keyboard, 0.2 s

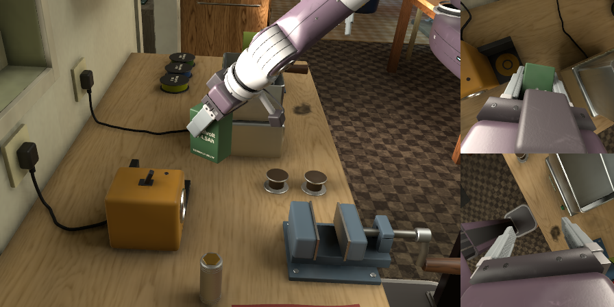R 242 301 1068, -2 93 -37, -94 11 32, 94. L -32 412 778, -50 79 35, 56 -1 83, 51. Camera 556, 2 53 85, 100 -4 0

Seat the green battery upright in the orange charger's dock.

L> a17 r1 s10 q8 x10
